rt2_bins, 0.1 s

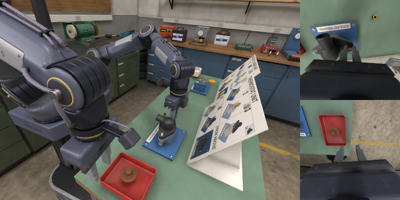R 478 -336 171, 0 0 -100, 0 -100 0, 36. L 583 23 92, 0 0 -100, 34 94 0, 13. Camera 642 -484 493, -28 80 -54, 93 36 6

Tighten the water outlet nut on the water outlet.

0 128 128 128 128 128 128 172 128 128 128 128 128 128 189
